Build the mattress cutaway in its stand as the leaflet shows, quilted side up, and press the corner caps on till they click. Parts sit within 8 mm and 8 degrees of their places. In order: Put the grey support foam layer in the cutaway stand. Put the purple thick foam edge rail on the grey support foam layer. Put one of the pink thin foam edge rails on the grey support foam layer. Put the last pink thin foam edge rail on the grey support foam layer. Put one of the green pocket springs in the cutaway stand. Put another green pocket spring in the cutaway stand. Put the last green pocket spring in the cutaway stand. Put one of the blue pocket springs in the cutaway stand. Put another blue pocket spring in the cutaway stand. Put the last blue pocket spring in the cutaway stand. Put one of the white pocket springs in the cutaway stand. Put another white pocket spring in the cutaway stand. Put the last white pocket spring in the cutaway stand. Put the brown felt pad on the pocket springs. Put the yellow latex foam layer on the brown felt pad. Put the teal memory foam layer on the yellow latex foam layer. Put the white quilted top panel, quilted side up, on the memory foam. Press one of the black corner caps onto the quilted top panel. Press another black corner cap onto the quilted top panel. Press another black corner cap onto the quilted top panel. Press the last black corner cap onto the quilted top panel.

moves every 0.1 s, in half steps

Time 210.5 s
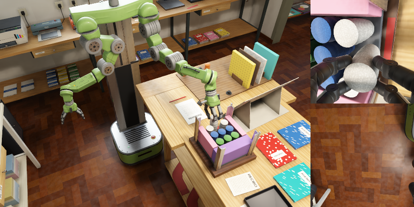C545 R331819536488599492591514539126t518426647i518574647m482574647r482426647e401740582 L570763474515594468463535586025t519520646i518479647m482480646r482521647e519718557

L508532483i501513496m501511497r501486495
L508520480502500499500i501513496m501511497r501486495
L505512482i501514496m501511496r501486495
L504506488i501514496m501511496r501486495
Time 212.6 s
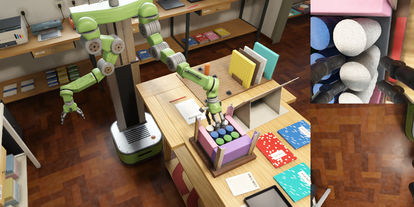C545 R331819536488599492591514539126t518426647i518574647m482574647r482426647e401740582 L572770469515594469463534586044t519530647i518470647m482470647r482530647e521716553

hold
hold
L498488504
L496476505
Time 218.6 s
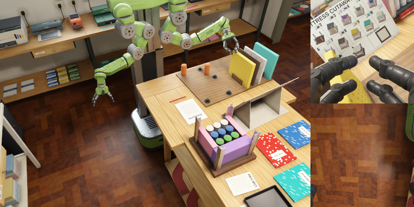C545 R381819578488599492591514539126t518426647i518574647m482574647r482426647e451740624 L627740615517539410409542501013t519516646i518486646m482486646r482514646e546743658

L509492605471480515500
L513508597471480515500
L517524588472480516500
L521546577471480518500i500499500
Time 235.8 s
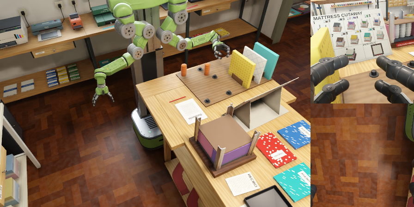C545 R381819578488599492591514539126t518426647i518574647m482574647r482426647e451739624 L618760630522508403403511479035t519525646i518474647m482474646r482526647e536747658

L550526563485468513500
L542520551485470510500
L528512534490478507500
L511506519493484505500
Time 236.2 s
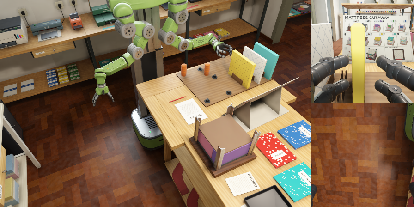C545 R381819578488599492591514539126t518426647i518574647m482574647r482426647e451739624 L627764641539501408408502461035t519525646i518474647m482474646r482526647e538750660

hold
L499500503
hold
hold
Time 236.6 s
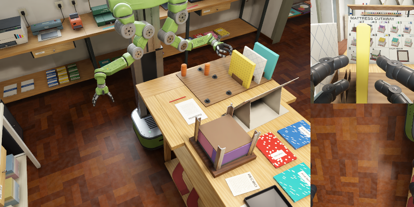C545 R381819578488599492591514539126t518426647i518574647m482574647r482426647e451739624 L628764642543500409409500457035t519525646i518474647m482474646r482526647e537750659

hold
hold
L497500499
L496500498
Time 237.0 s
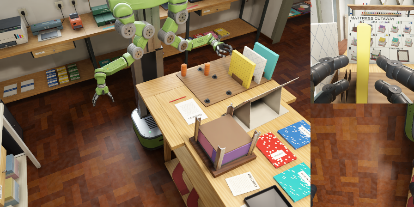C545 R381819578488599492591514539126t518426647i518574647m482574647r482426647e451739624 L628765642543500410410500457035t519525646i518474647m482474646r482526647e537750659

hold
hold
hold
L503498491
L508498480
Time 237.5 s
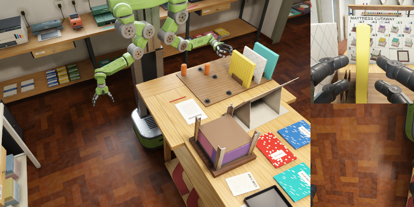C545 R381819578488599492591514539126t518426647i518574647m482574647r482426647e451739624 L628764640543500410410500457035t519525646i518474647m482474646r482526647e536750659

L515496461
L521496449
L521498449
L517498462
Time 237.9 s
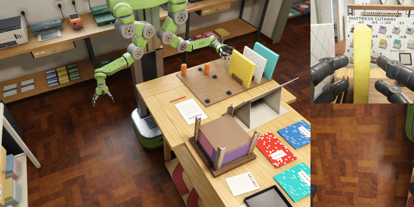C545 R381819578488599492591514539126t518426647i518574647m482574647r482426647e451739624 L632764631542500409409500458035t519525646i518474647m482474646r482526647e536750658

L512498472
L508498480
hold
hold
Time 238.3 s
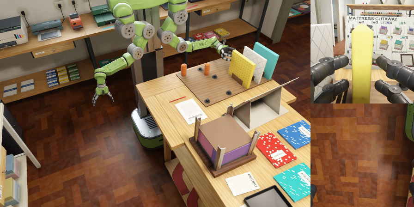C545 R381819578488599492591514539126t518426647i518574647m482574647r482426647e451739624 L634764628543500410410500457035t519525646i518474647m482474646r482526647e536751658

hold
Lt500495500i500506500m500505500r500494500
L500500500t500489500i500511500m500511500r500489500
Lt500498499i500505499m500504499r500495499
Lt500494498i500510497m500510497r500490497
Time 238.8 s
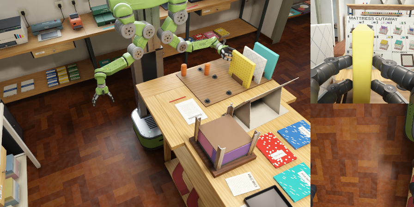C545 R381819578488599492591514539126t518426647i518574647m482574647r482426647e451739624 L634764628543500410410500457023t519519647i518481647m482480647r482519647e536751658

Lt500491497i500514495m500513495r500487495
hold
Lt500493498
hold
Li500510496
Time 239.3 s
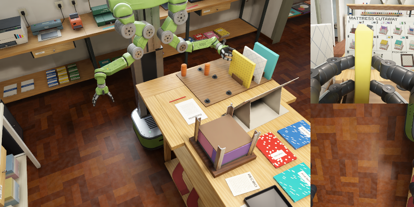C545 R381819578488599492591514539126t518426647i518574647m482574647r482426647e451739624 L634764628543500410410500457016t519517646i518485646m482484645r482516646e536751658

Lm500509497
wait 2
L498486501
L498468501
L499442503
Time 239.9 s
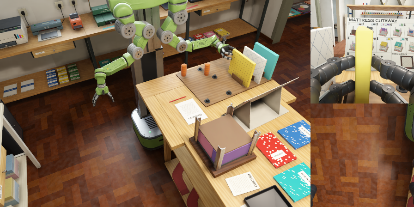C545 R381819578488599492591514539126t518426647i518574647m482574647r482426647e451739624 L634760628543500410410500457016t519517646i518485645m482485645r482516646e536750657

L500422500
L499406491503504493500e503474501
Re500504500 L498400479507510485500e511472502
L498404458513514479500e517478503
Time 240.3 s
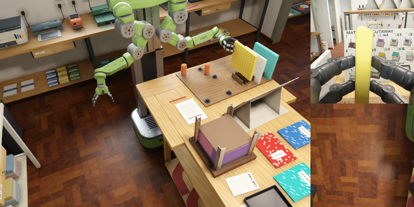C545 R381819578488599492591514539126t518426647i518574647m482574647r482426647e451739624 L634741625539501408408507461016t519517646i518485645m482485645r482516645e536745657

L495412436515516475500e520494501
Re501502502 L493416420514518474500e523498499
L491424412514518474500
L487430410514516474500
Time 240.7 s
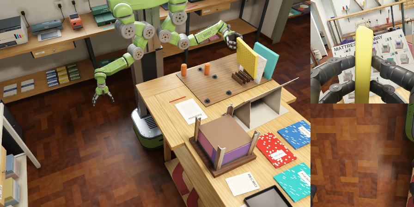C545 R381819578488599492591514539126t518426647i518574647m482574647r482426647e451740624 L632725608528506404407527474016t519517646i518485645m482485645r482516645e541744657

L483436408514516474500
L479438405512514472500
L475442403512512472500
L469446402511512473500
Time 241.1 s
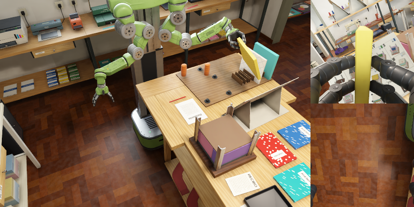C545 R381819578488599492591514539126t518426647i518574647m482574647r482426647e451740624 L628713588520511403412546487016t519517646i518485645m482484645r482516645e546741655

L466452400511510473500
L459458402510508472500
L453462403507506471500t500493498
L446466404505504472500
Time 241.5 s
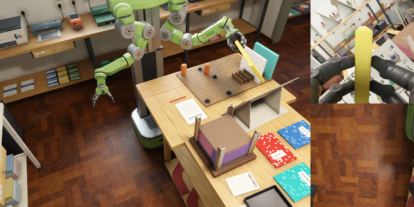C545 R381819578488599492591514539126t518426647i518574647m482574647r482426647e451740624 L620705567517514402423563495016t519516646i518485645m482484645r482516645e548739650

L443472403506502474500
L440478405506500474500
L437482405506500474500
L437490405506500474500
